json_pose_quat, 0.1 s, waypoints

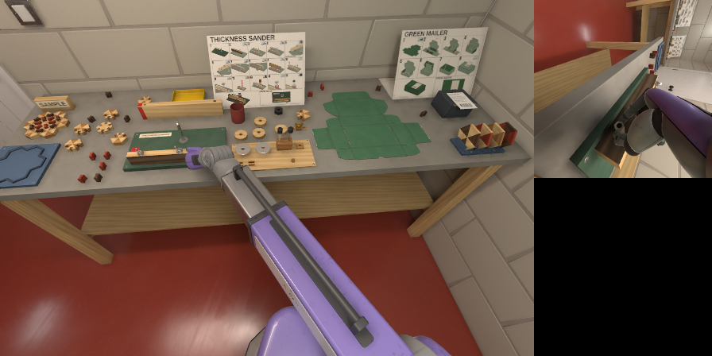R 519 617 46, 74 22 -64, -41 90 -17, 0, tips 14 35 122, 16 63 122, 7 33 74, -8 29 67, -17 31 59. Base. Camera 26 197 729, 57 20 -80, 33 -94 0
{"arm": {"position": [0.519, 0.617, 0.046], "rotation": [0.426, -0.225, 0.876, 0.014], "gripper": 0.000, "thumb": [0.014, 0.035, 0.122], "index": [0.016, 0.063, 0.122], "middle": [0.007, 0.033, 0.074], "ring": [-0.008, 0.029, 0.067], "little": [-0.017, 0.031, 0.059]}, "base": [0.000, 0.000, 0.000]}

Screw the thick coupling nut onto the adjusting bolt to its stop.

{"arm": {"position": [0.519, 0.617, 0.047], "rotation": [0.414, -0.193, 0.885, 0.084], "thumb": [0.016, 0.042, 0.119], "index": [0.017, 0.062, 0.122], "middle": [0.007, 0.033, 0.072], "ring": [-0.009, 0.029, 0.065], "little": [-0.016, 0.031, 0.060]}}
